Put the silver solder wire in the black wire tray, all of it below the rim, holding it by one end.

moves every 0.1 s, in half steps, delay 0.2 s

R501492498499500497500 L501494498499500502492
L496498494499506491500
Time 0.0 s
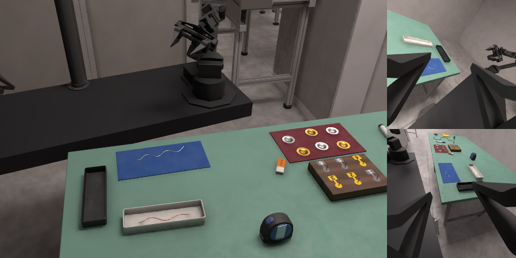C536 R379620464592537491505465407066 L492615511449522417415473545066

L491506484499514476493
R501492498 L483518472498526454500
L477528459496538437493
L472534451495548423500
L467538447493556418492
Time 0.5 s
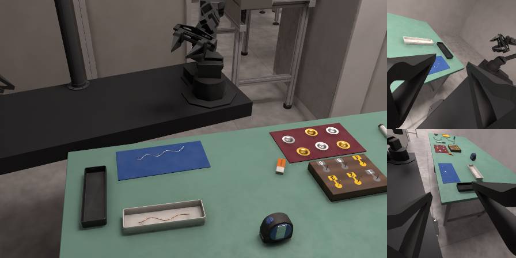C536 R379620464593537491505464407066 L491617509446529421416487553044

L464536443488562418500
L464534443485568421500
L464530443482572424500
L464530443480574428500
L464530443477576431500
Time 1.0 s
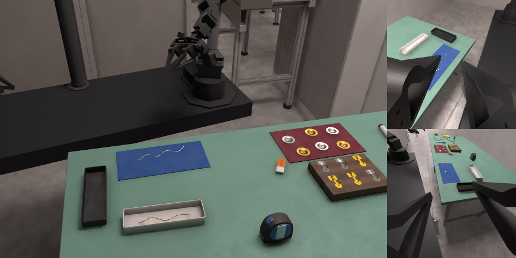C536 R379620464593537491505464407066 L485625499442556440449532580036

L464532443476578435500
L463532445474580439500
L464534443473582441500
L464534443473584442500
L465536441472586444500
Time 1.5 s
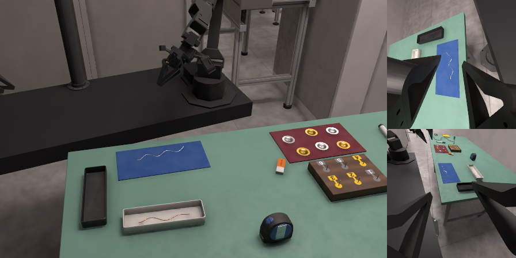C536 R379620464593537491505464407066 L478633490447574459514555582036

L466536442474588445500
L468538445475588448500
L468542445477590448500
L468544445478592451500
L466548442479592454500
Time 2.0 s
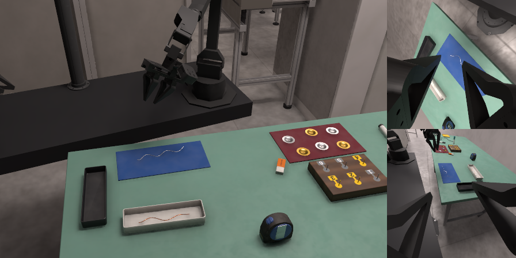C536 R379620464593537491505464407066 L473641480458587474575549544036

L466552442481594454500
L466556442483594455500
L466558442485594456500
L468556445488590459500
L471554448489584462500
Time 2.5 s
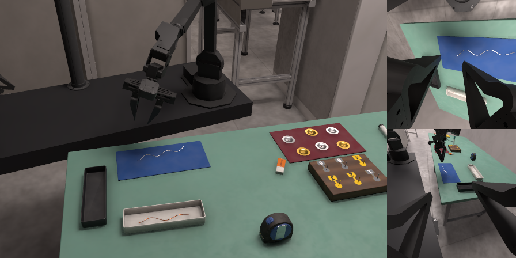C536 R379620464593537491505464407066 L467652470475596484596522482036

L476546457491570469500
L479534464492554476500
L485520473496536483500
hold
L492496488497510497500
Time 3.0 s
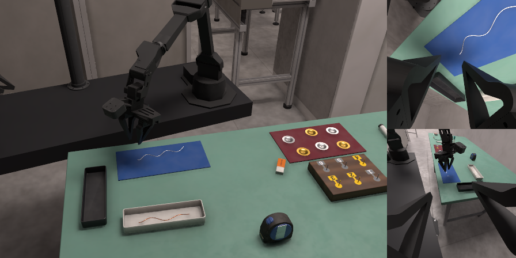C536 R379620464593537491505464407066 L463663462491599488577500437036

L495490492
L494488493496502500494
L504502489496500499500
L516524480495498496494
L525546475496498494500
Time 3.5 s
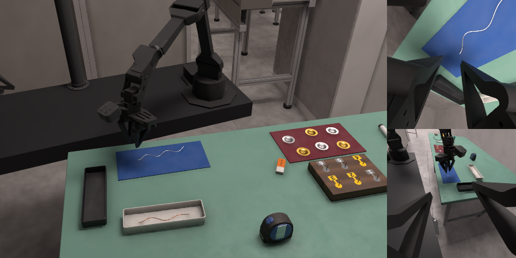C536 R379620464593537491505464407066 L462665461494599489573497432030

L528558477498496495493
L524556483
L516546487499498497500
L510532491
hold
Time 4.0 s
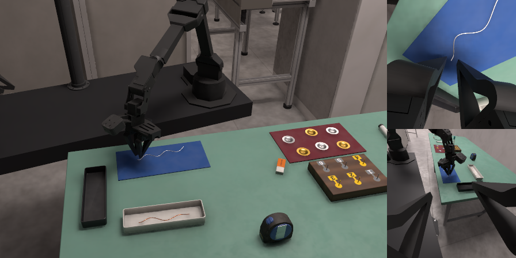C536 R379620464593537491505464407066 L466674457496599488574494433018

L504508495498500499494
hold
L507508494498500499496
hold
L509508493498500499497
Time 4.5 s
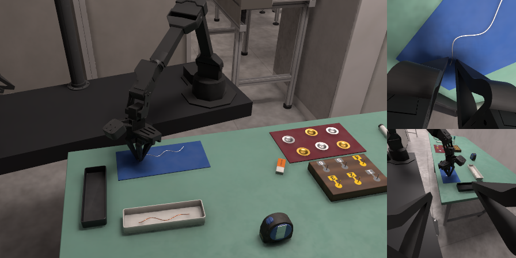C536 R379620464593537491505464407066 L466676457497599488574494433008

hold
L512506492499498497497
hold
L512506492
L512498492
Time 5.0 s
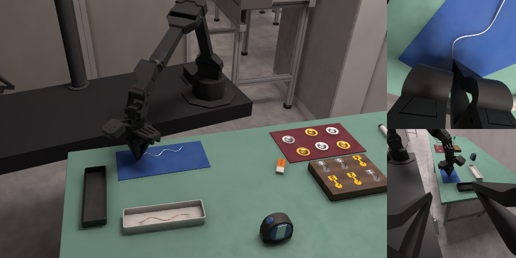C536 R379620464593537491505464407066 L466676457496599488574494433000

L511482494
L511460494
L511434494498500499500
L504408491
L498384489
L495382485
L494402487
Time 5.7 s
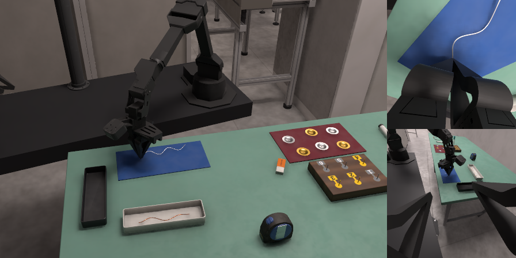C536 R379620464593537491505464407066 L468674458500600492574495433000

hold
hold
hold
hold
L491448486487508506500
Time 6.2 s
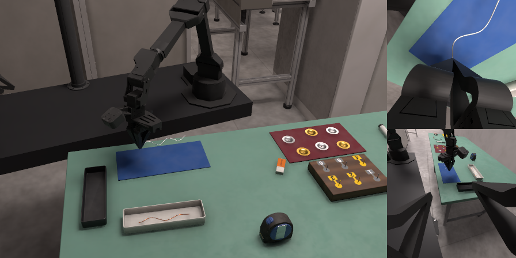C536 R379620464593537491505464407066 L467666458500600492574495433000

L484444481485518505500
L476440474485530505500
L467440468483540504500
L463446467484546502500
L461456468486548503500
L460470470487550501500
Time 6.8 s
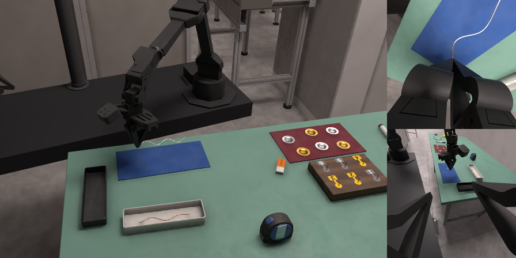C536 R379620464593537491505464407066 L465662456498599489564493424000

L460482470489550502500
L460486470489550502500
L459486467488550504500
L459488467488548504500
L459490467490548505500
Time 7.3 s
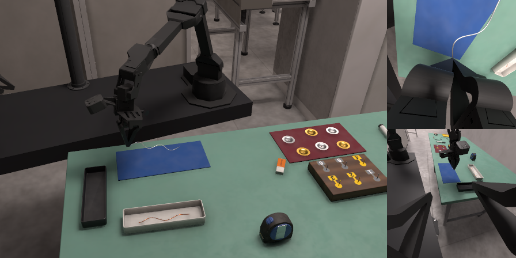C536 R379620464593537491505464407066 L459659450492598483532487406000

L460492470489548506500
L459492472489550506500
L460492470489550506500
L462492466489548506500
L462494466489548506500
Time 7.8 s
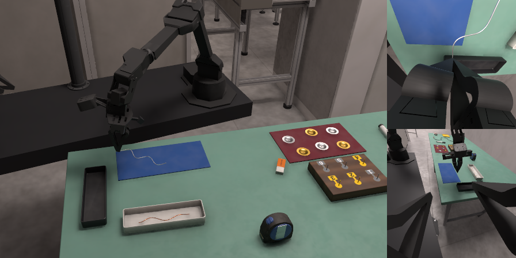C536 R379620464593537491505464407066 L452659446486597483502483402000

L465494469489548506500
L465496469490548509500
L464494471490548509500
L465494469490548509500
L465494469492548510500
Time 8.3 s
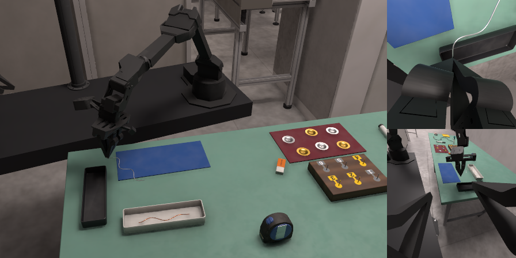C536 R379620464592537491505464407066 L446661441477596484469477408000

L465494469492548510500
L468494473493548508500
L469492475495544509500
L473490477495540509500
L477488481495532509500
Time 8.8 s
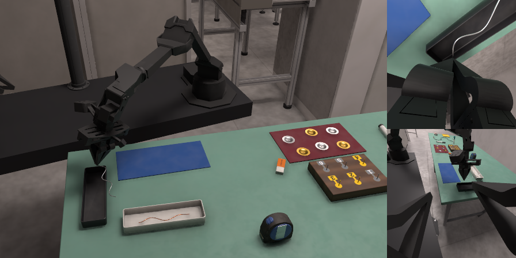C536 R379620464592537491505464407066 L439663436468594490441472424000

L483484483495524507500
L487484489496514505500
hold
hold
hold
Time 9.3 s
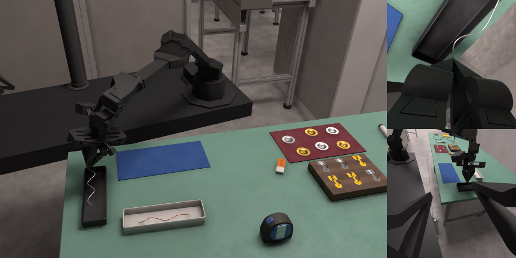C536 R379620464592537491505464407066 L435664434464593496427469439000

hold
L497502507501496503500
L497512514503492503500
L495524513
L495524509500494504500
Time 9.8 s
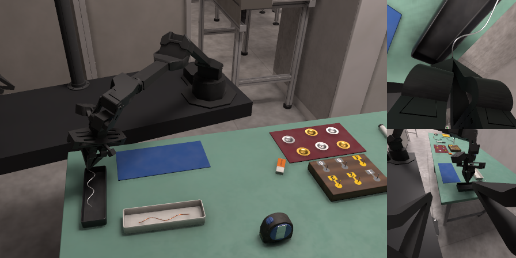C536 R379620464592537491505464407066 L435665433463593496427469439000

L492514503
L493502497
L493490497493500506500
L493482495
hold
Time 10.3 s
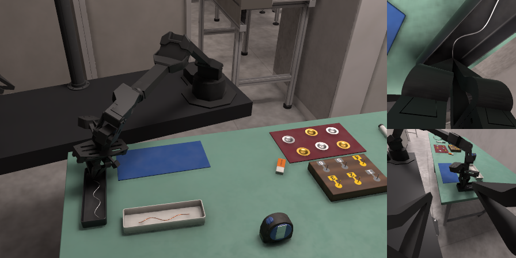C536 R379620464592537491505464407066 L435675436464593498429471436000

hold
L496466494
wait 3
L496466494494500504511
hold
L498468495495500502500
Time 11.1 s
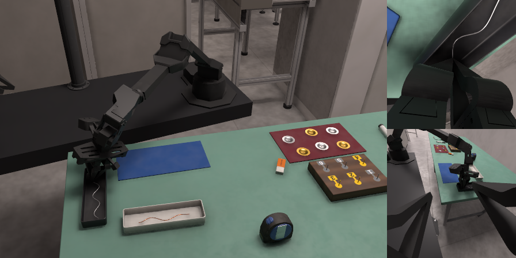C536 R379620464592537491505464407066 L435676435463593498429470436008

hold
L498468495
L500436500
L502396507
L512360524
L522326536
L529318547
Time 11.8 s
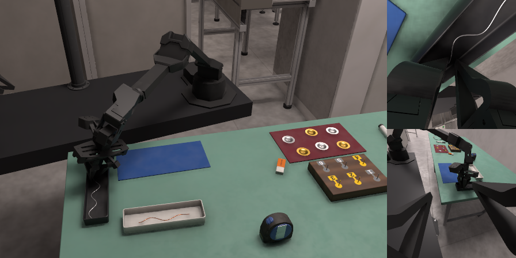C536 R379620464592537491505464407066 L435675437464593501429473435011

L536336552489500506540
L533362547490498505540
L528384539492498505540
L520408527492498505519
L511426515
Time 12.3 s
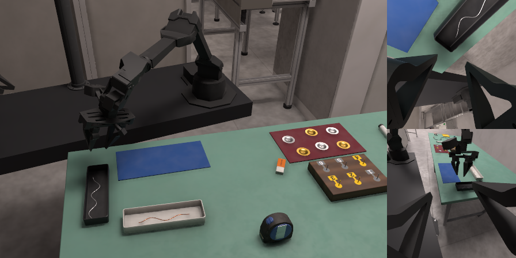C536 R379620464592537491505464407066 L441653447464593499429472436056

hold
hold
L501446503492500505500
hold
hold
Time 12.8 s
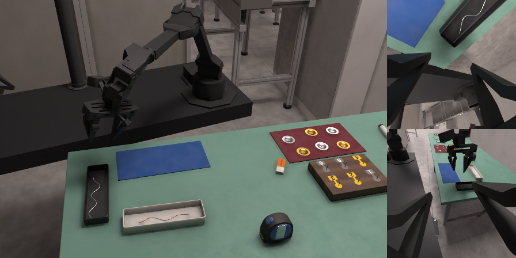C536 R379620464592537491505464407066 L442650448464593499429472435066

hold
hold
hold
hold
hold
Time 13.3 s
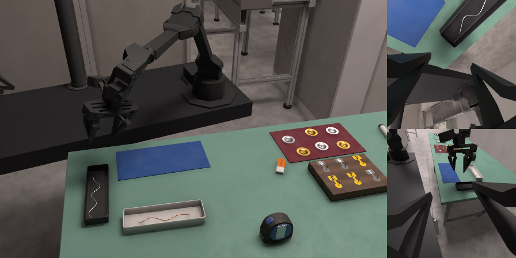C536 R379620464592537491505464407066 L442650448464593499429472435066

done
